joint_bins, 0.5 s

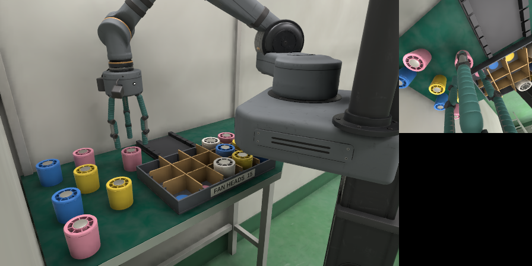R joints 51 -84 46 91 -13 52 30, 504 103 94, -2 0 -100, -19 -98 1, 72. Torso joints 780. Base. Camera -38 618 389, 48 -80 -36, -86 -51 -1

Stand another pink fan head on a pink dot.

126 129 134 126 129 125 129 143 128 128 128 128
